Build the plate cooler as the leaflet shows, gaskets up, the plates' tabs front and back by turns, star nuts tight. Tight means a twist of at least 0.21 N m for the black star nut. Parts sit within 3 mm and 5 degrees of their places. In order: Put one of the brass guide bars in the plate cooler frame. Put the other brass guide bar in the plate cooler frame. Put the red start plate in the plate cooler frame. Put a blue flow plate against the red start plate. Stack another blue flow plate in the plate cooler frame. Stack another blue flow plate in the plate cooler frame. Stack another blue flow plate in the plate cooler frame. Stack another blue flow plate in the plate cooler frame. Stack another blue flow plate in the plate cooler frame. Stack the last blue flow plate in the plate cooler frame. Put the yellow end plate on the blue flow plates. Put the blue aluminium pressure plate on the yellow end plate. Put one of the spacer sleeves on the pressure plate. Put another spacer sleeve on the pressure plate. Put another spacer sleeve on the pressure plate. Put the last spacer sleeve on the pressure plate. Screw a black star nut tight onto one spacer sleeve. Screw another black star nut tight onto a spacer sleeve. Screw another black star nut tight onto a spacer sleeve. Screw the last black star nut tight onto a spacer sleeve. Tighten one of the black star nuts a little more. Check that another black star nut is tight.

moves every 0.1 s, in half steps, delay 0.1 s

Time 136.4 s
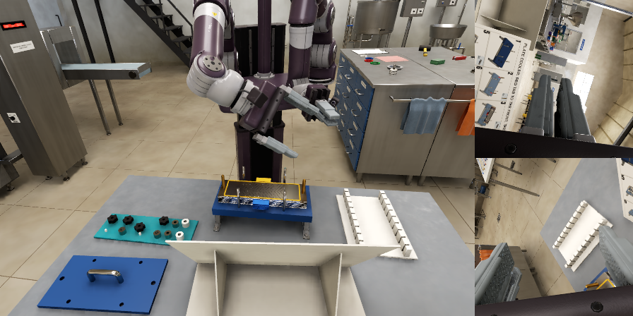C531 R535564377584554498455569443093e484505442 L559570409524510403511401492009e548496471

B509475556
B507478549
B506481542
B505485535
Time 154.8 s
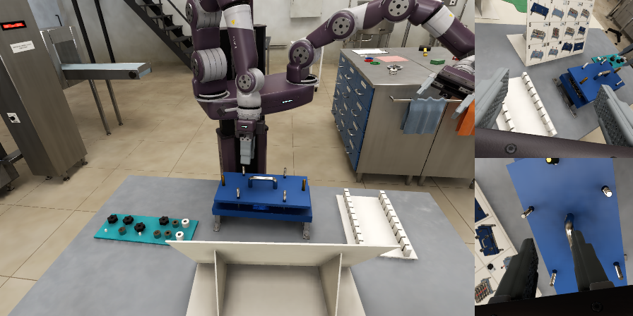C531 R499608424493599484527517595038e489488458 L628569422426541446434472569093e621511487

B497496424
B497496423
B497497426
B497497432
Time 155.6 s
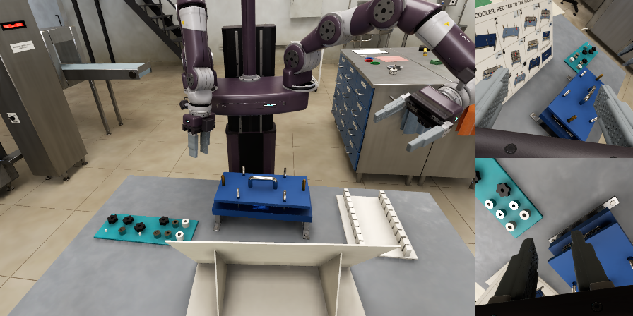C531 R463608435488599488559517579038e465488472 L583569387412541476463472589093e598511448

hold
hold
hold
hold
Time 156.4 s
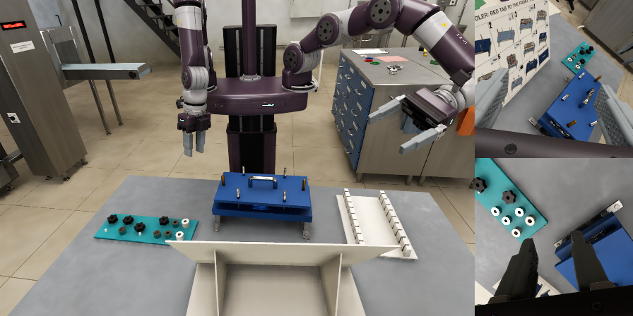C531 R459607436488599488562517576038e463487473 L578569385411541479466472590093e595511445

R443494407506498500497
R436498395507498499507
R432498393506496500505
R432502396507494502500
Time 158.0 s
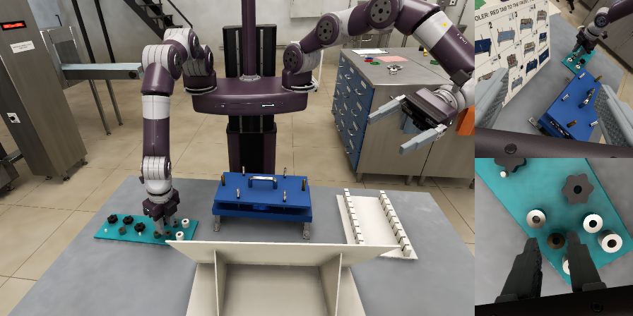C531 R437651399490599507555499583030e448535432 L578569385411541479466472590093e595511446

hold
R501514501
R503528503
R503534503
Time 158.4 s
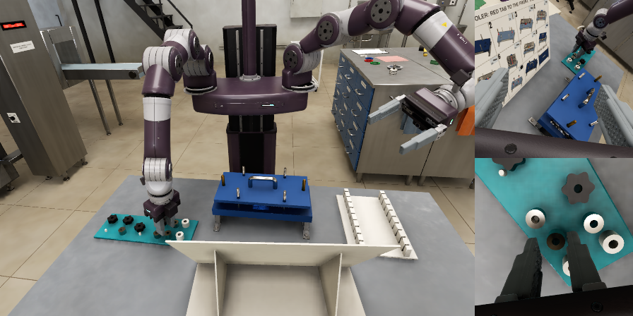C531 R438653399490599507555500583030e448536432 L578569385411541479466472590093e595511446

R501530501
R499522501
R499512501
hold
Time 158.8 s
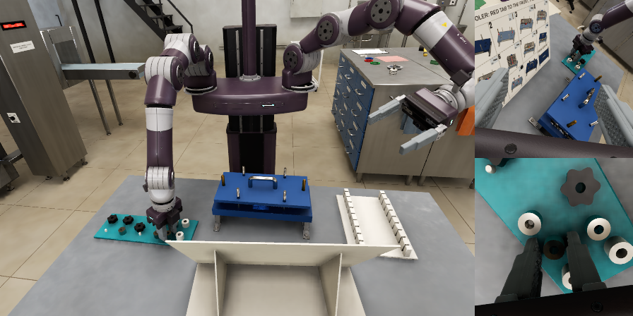C531 R438659399490599507555500583030e449542431 L578569385411541479466472590093e595511446

hold
R500498503499500499470
hold
R497498503
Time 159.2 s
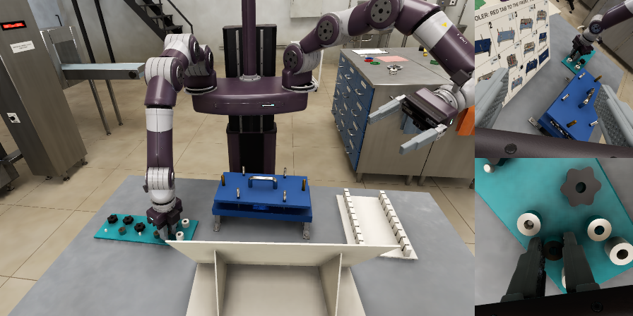C531 R438659399490599507555500583023e449542431 L578569385411541479466472590093e595511446

hold
R499496501
R500480503
R500464503
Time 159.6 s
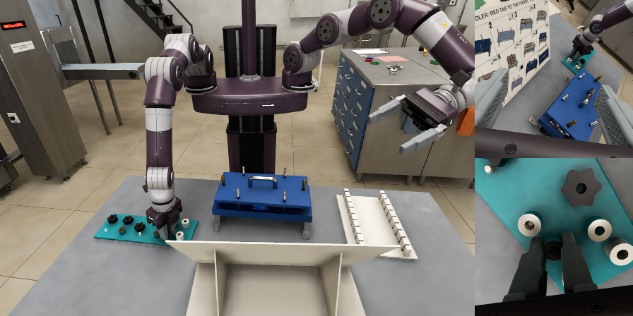C531 R438659399490599506555500583021e448542431 L578569385411541479466472590093e595511446

R499456501
R499460501
R497474503
R499490504
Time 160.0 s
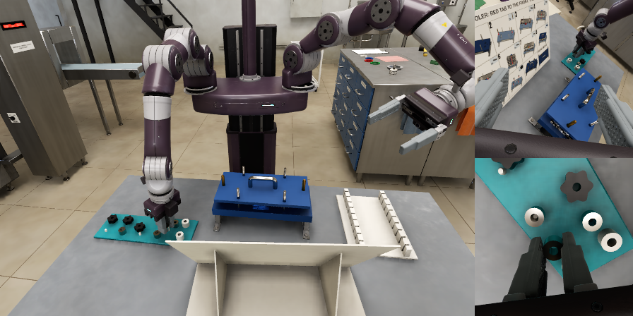C531 R438651399490599506555500583021e448535432 L578569385411541479466472590093e595511446

hold
hold
R503468503
R508434503
R521402507
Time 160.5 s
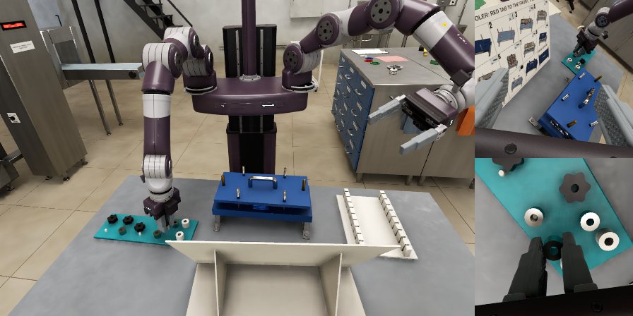C531 R438649399490599506555500583021e449532433 L578569385411541479466472590093e595511446

R534384512
R548374515
R561378519
R582398524
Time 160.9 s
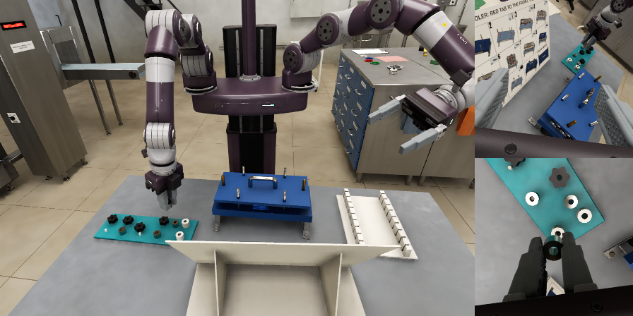C531 R443630400490599505555501583021e454513440 L578569385411541479466472590093e595511446

R604422527
R621452530
R630476533
R633494536
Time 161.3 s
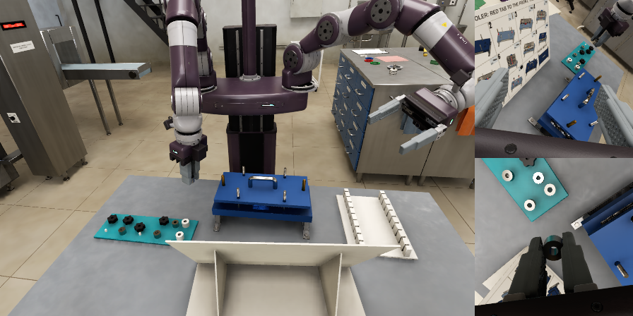C531 R465610405489599506555501583021e465500448 L578569385411541479466472590093e595511446

R625502531
R597512525
R565520518
R532516510
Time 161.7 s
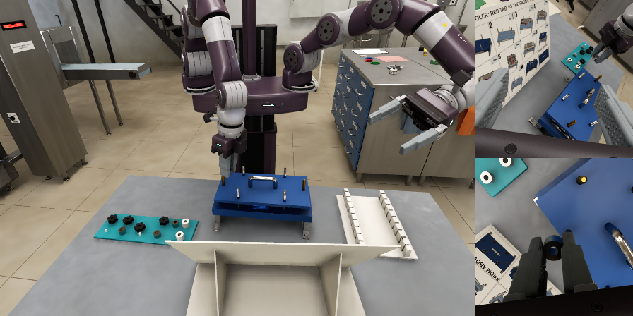C531 R489610411489599506555501583021e479501451 L578569385411541479466472590093e595511446

R511506506
R500500503
hold
hold
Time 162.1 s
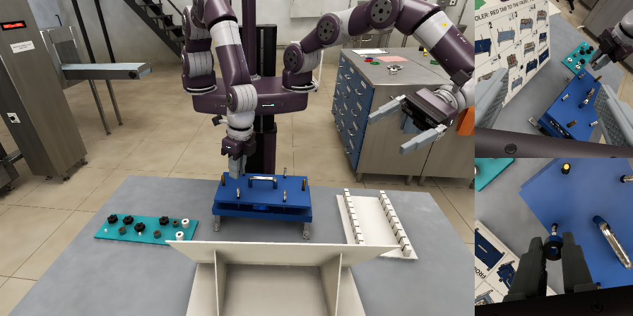C531 R493612412490599506555500583021e482502451 L578569385411541479466472590093e595511446

hold
R501522499
R503546497
R500550500
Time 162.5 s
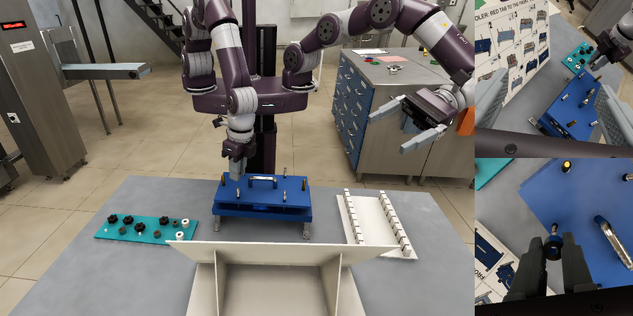C531 R494615411490599507555500583021e482503450 L578569385411541479466472590093e595511446

R499538501
R497526503
R499522501
R499530501
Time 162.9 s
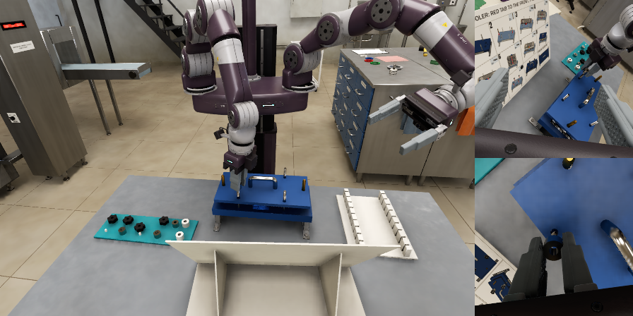C531 R494623411490599507555500583021e484509447 L578569385411541479466472590093e595511446

R499540501
R499536501
R499526501
R499516501
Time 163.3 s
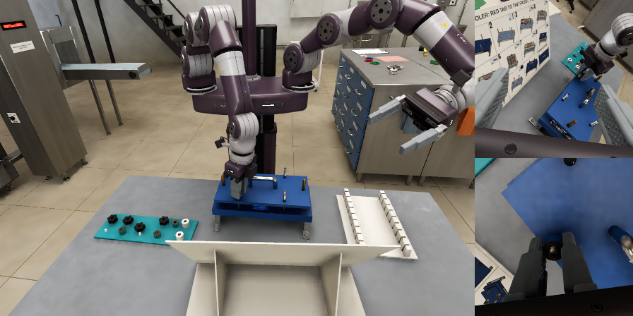C531 R494631411490599507555500583021e485515444 L578569385411541479466472590093e595511446

R499512501
R499504501
hold
hold
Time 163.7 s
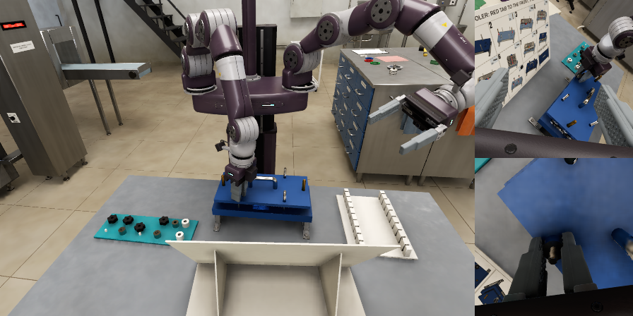C531 R494633411490599507555500583020e485517443 L578569385411541479466472590093e595511446

R499498501500500500515
R499498501500500500510
hold
hold
hold
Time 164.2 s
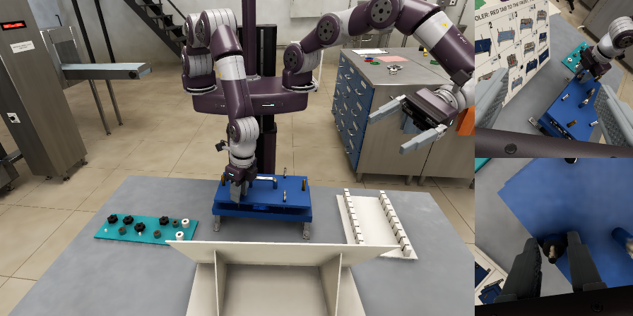C531 R494633411490599507555500583030e485517443 L578569385411541479466472590093e595511446

hold
R497494503
R499470504
R491442503499502499500
R466422497499512499500
R434422492500526500500
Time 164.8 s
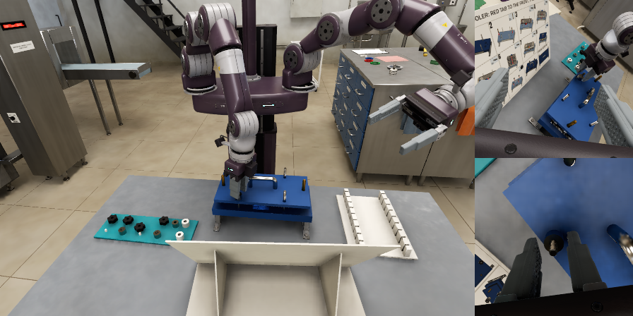C531 R494629411490599506555500583030e484512445 L578569385411541479466472590093e595511446

R398448485503540500500
R374478480503550500500
R363500477501556501500
R363508477500558500500
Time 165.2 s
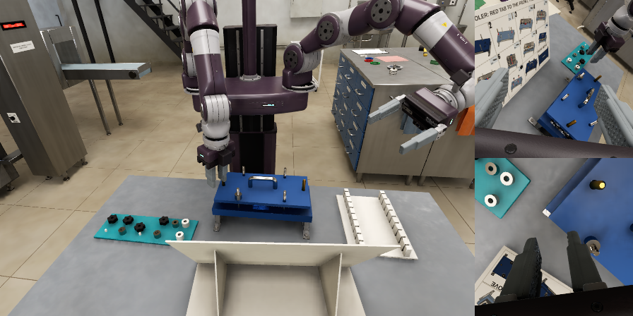C531 R479616409492599508572500570030e471505446 L578569385411541479466472590093e595511446

R366522480500560500500
R372540483501560501500
R386568483500558503500
R403592483499552501500
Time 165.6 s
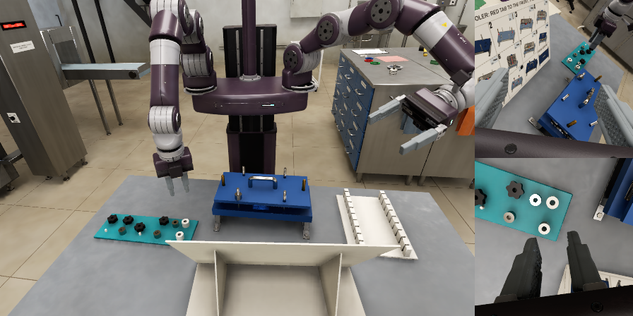C531 R449621403498599512596499530030e454510441 L578569385411541479466472590093e595511446

R421608488499544501500
R436610489499536501500
R459594495499522501500
R477572500
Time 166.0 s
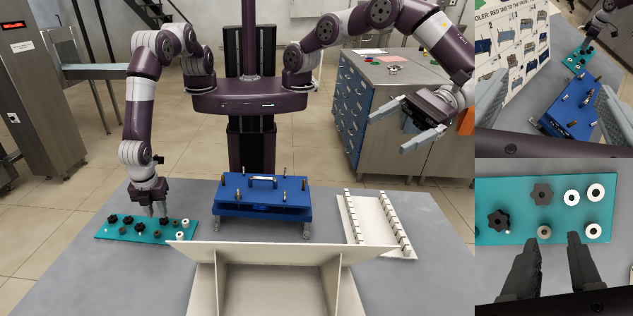C531 R434639400501599513600499500030e441529435 L578569385411541479466472590093e595511446

R490540501
hold
hold
hold
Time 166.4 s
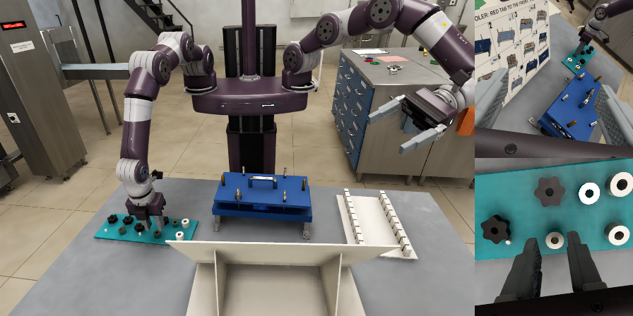C531 R429651400502599513600499494030e439538433 L578569385411541479466472590093e595511446

R500514500499500501500
R500526500
R501532501
R499528501499500501500
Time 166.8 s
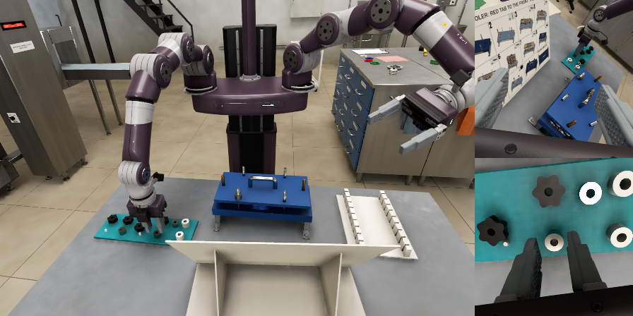C531 R430654399501599512600500494030e439541433 L578569385411541479466472590093e595511446

R499522501
R500512503
hold
hold
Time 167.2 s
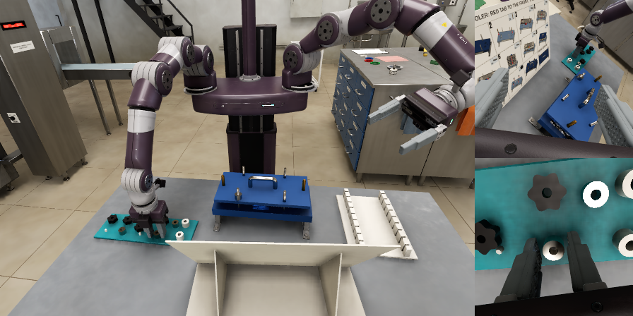C531 R430659399500599512600500494030e440545433 L578569385411541479466472590093e595511446

R499498501
R499498501500500500470
hold
hold
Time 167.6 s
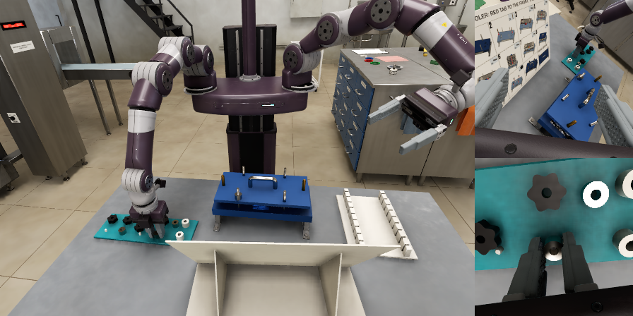C531 R430659399500599512600501494021e440545433 L578569385411541479466472590093e595511446

hold
R499496501
R500480503
R500464503
R500456503
R500460503
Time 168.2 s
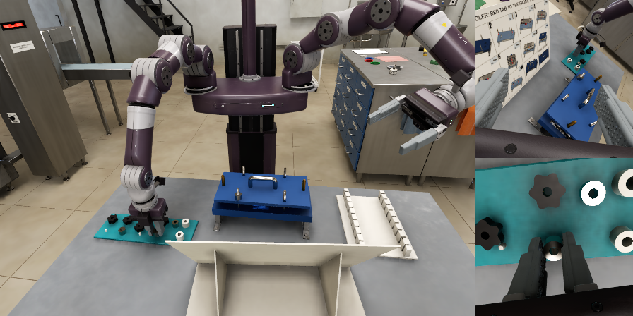C531 R430656399500599511600501494021e440542433 L578569385411541479466472590093e595511446

R500474503
R499490501
hold
hold
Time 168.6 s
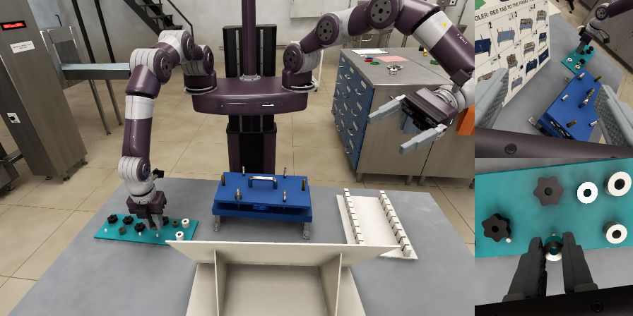C531 R430650399500599512600501494021e440537433 L578569385411541479466472590093e595511446

R504470504
R510440507
R525410512
R541394519
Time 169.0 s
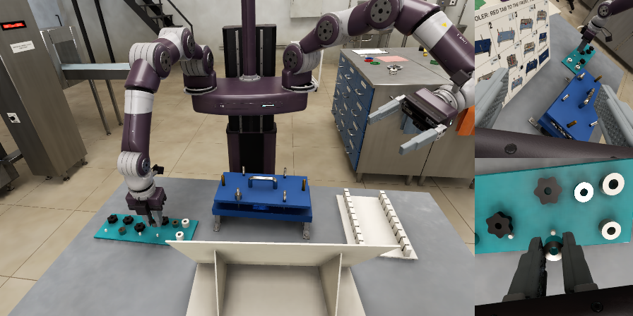C531 R430647399500599511600501494021e441532435 L578569385411541479466472590093e595511446

R555384522
R565388526
R582404532
R596420538
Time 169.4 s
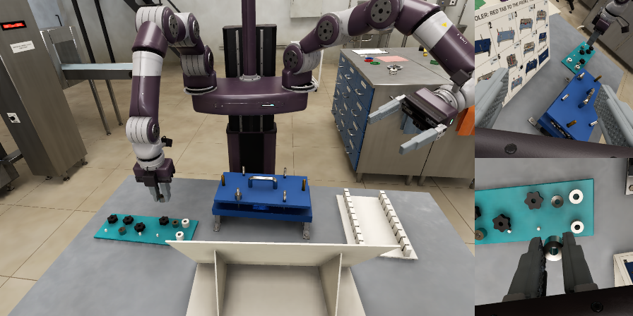C531 R441623403499599511600501494021e448511441 L578569385411541479466472590093e595511446

R608442542
R617460545
R622478545
R624488547501500496500
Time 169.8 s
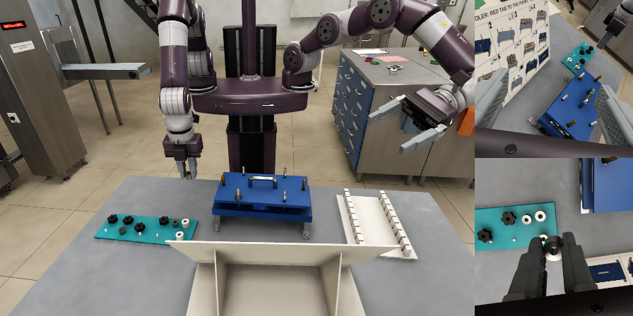C531 R462610411499599511600502494021e461499450 L578569385411541479466472590093e595511446

R624496547
R624500547
R625502548
R625500548
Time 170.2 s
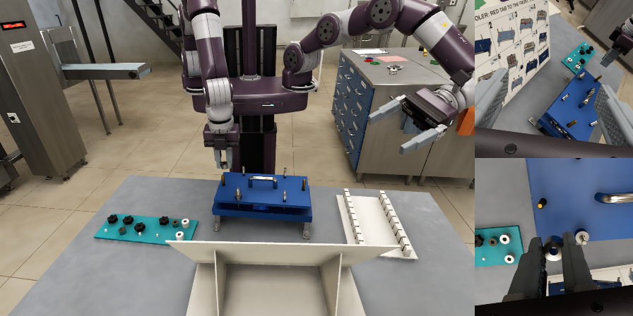C531 R488609420499599511600501494021e475497455 L578569385411541479466472590093e595511446

R624500547
R624502547
R621502547
R613502544
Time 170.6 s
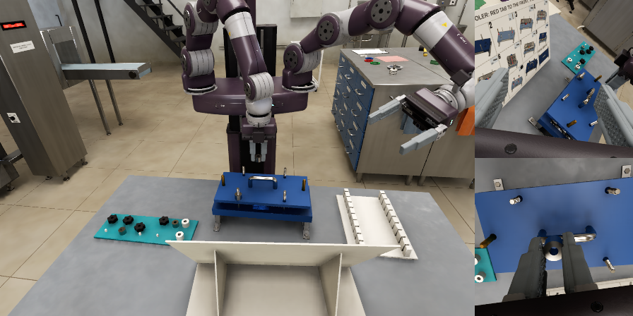C531 R513610429499599511600502494021e490498460 L578569385411541479466472590093e595511446

R589510534
R558520525
R530516513
hold
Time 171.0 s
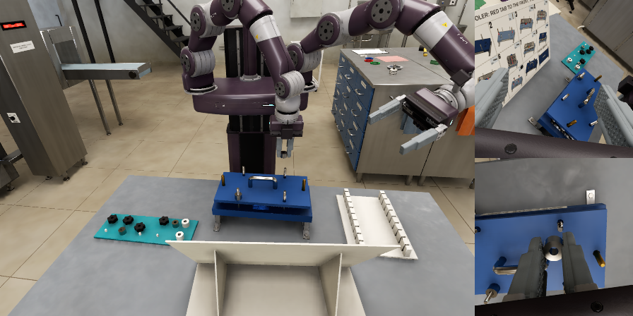C531 R531612436499599512600502494021e500502463 L578569385411541479466472590093e595511446

hold
hold
R496518501
R493538498
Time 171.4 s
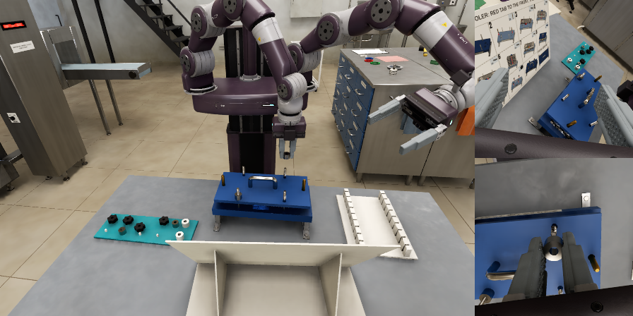C531 R533613437500599512600501494021e501503463 L578569385411541479466472590093e595511446

R494544497
R497536500
R497526503
R499522504
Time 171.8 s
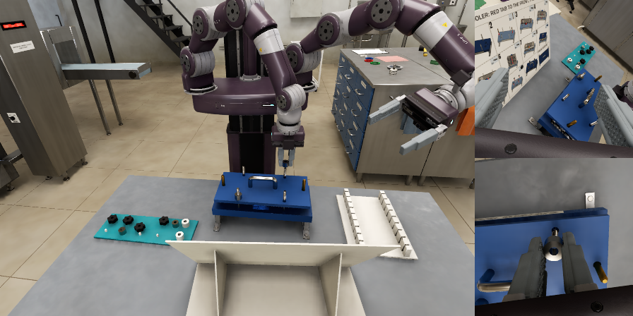C531 R533621436500599512600501494021e503508460 L578569385411541479466472590093e595511446

R499530504
R499540501
R499538501
R499526501
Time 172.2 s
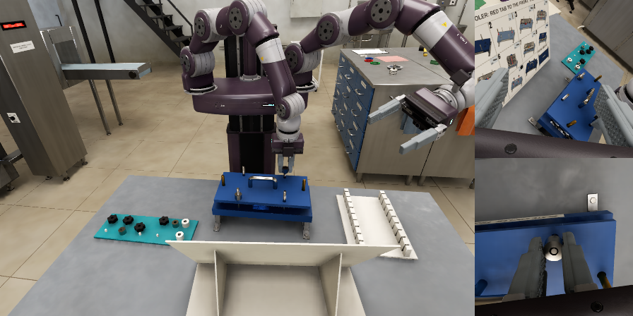C531 R533628436500599512600501494021e505513458 L578569385411541479466472590093e595511446

R497516503
R499508501
hold
hold
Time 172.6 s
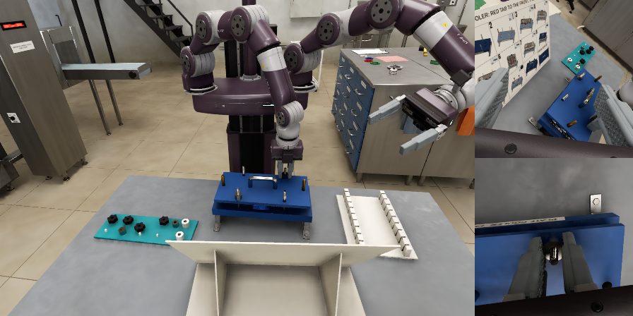C531 R533632436500599512600501494021e506517457 L578569385411541479466472590093e595511446

hold
R497498503500500500515
R497498503500500500509
hold
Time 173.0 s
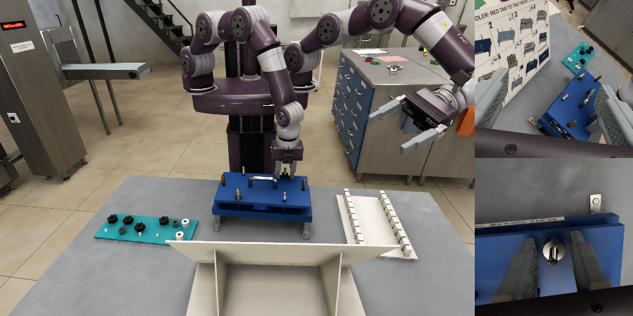C531 R533632436500599512600501494036e506517457 L578569385411541479466472590093e595511446

hold
hold
hold
R499484501
R499458501
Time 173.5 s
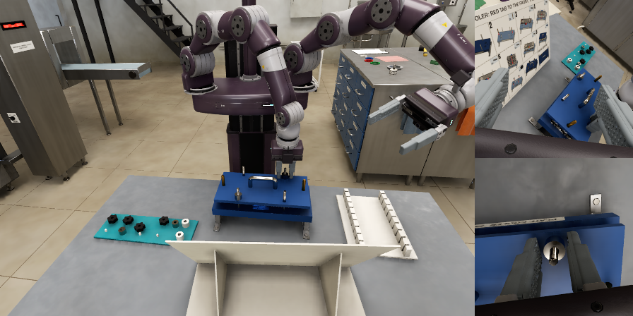C531 R533632436500599512600501494030e506517457 L578569385411541479466472590093e595511446

R483434500
R455420494500502500500
R421434485500506500500
R390464476500508500500
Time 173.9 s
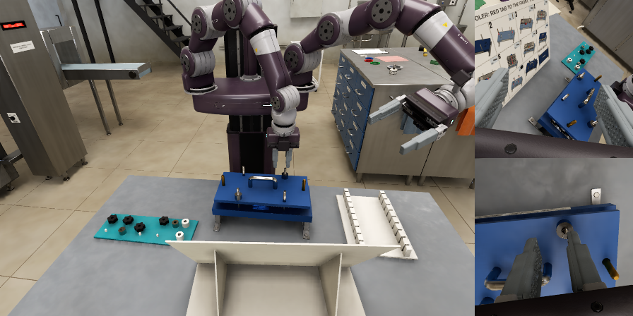C531 R529621435500599511600500493030e501507460 L578569385411540479466472590093e595511446

R374490472501508501500
R369498472501510501500
R369500472501512501500
R367498473500514503500
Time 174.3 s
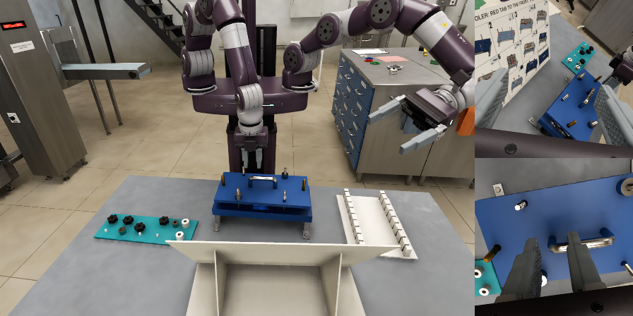C531 R503616429503599512599499486030e486501457 L578569385411541479466472590093e595511445

R366498471500514503500
R366498471500514503500
R367502470500514503500
R369508472499514501500
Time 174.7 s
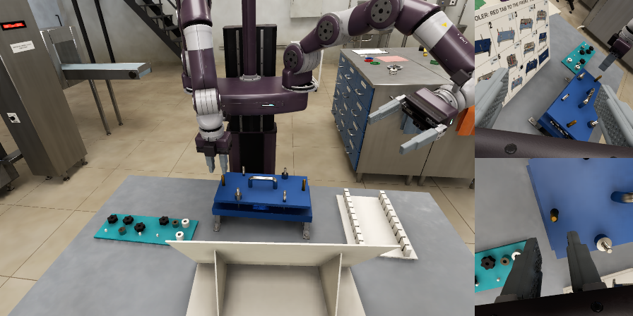C531 R476616422504599512597499476030e470499452 L578569385411541479466472590093e595511446

R369514472499514501500
R370520473500516503500
R370530473500516503500
R373538473500514503500
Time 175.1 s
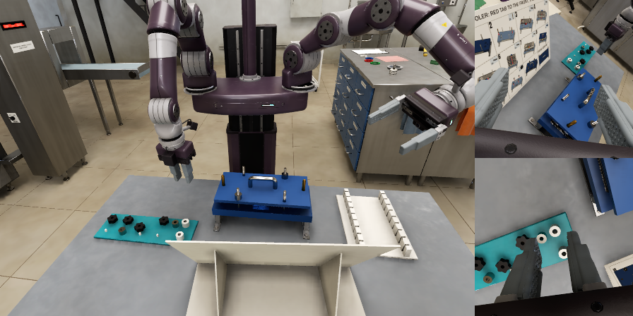C531 R453619417505599512594499467030e453503448 L578569385411541479466472590093e595511446

R376546473500512503500
R379552473499512504500
R380558474497512503500
R383562475499510501500
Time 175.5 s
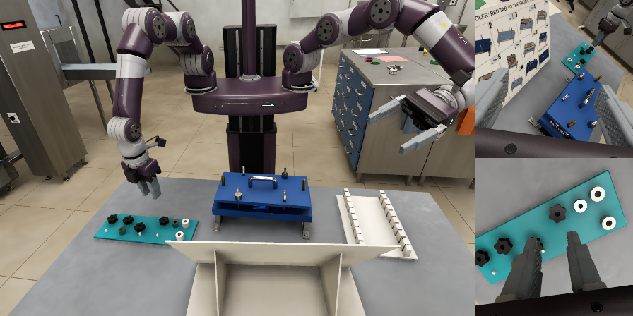C531 R429628411506599512591499459030e438514443 L578569385411541479466472590093e595511446

R389566477499508501500
R398572479500506503500
R420572483499504504500
R449566491497502503500
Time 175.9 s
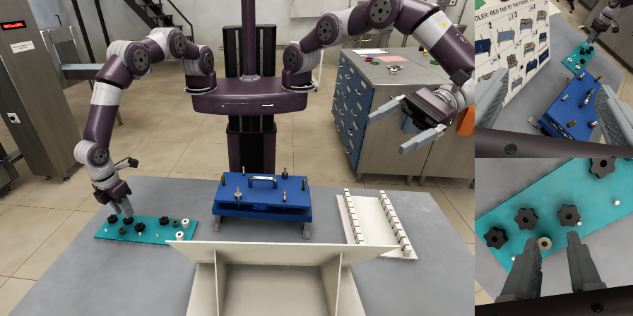C531 R404643405507599512588499453030e424532440 L578569385411541479466472590093e595511446

R476546498
R492522500
R497506500
hold
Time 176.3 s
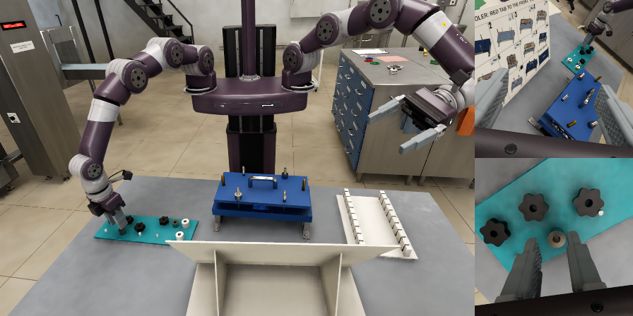C531 R400651404507599511588499452030e420544440 L578569385411541479466472590093e595511446

hold
hold
R501512501
R504524501
R504530501
